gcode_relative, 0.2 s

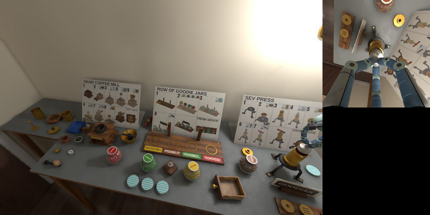R 510 -321 232, -1 0 -100, 98 -18 -1, 8, tips 0 -12 146, 10 5 146, -12 6 146. Base. Camera 56 226 707, 76 15 -64, 19 -98 0

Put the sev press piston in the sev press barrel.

G91 G1 X0.2 Y-1.1 Z-4.3 A0.0 B0.0 C0.0 S0.0
